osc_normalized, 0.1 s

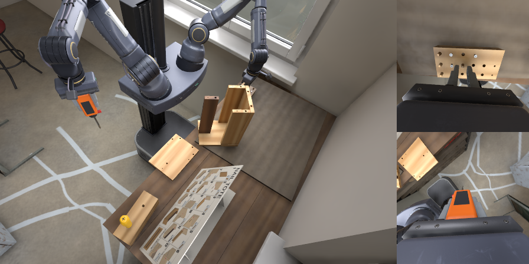R 102 -500 354, 0 0 -100, -50 -86 0, 42. L 406 226 84, 0 0 -100, 2 -100 0, 19. Base. Camera 653 -681 970, -26 47 -84, 79 60 9

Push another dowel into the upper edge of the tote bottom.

[0.000, 0.000, 0.000, 0.000, 0.000, 0.000, 0.42, -0.001, 0.001, -0.029, 0.000, 0.000, 0.000, 0.66, 0.000, 0.000, 0.000]
